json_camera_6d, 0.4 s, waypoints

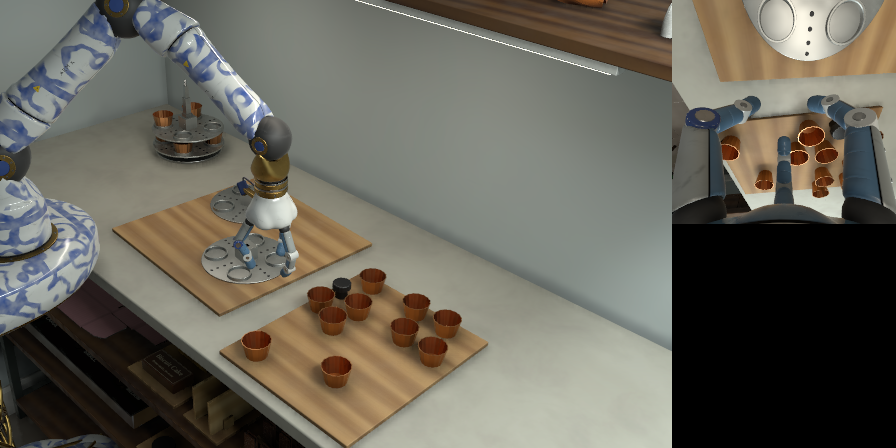R -118 68 1504, -3 85 53, 99 -7 16, 61, tips 0 -38 147, 34 19 147, -33 19 146. Base. Camera 917, 4 -86 -50
{"arm": {"position": [-0.118, 0.068, 1.504], "rotation": [-0.168, -0.529, 0.832, 0.985, -0.066, 0.157], "gripper": 0.061, "thumb": [0.000, -0.038, 0.147], "index": [0.034, 0.019, 0.147], "middle": [-0.033, 0.019, 0.146]}, "base": [0.000, 0.000, 0.000]}

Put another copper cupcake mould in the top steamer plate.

{"arm": {"position": [-0.047, 0.146, 1.396], "rotation": [-0.187, -0.516, 0.836, 0.982, -0.069, 0.177], "gripper": 0.059, "thumb": [0.000, -0.038, 0.147], "index": [0.033, 0.019, 0.147], "middle": [-0.033, 0.019, 0.146]}, "base": [0.000, 0.000, 0.000]}
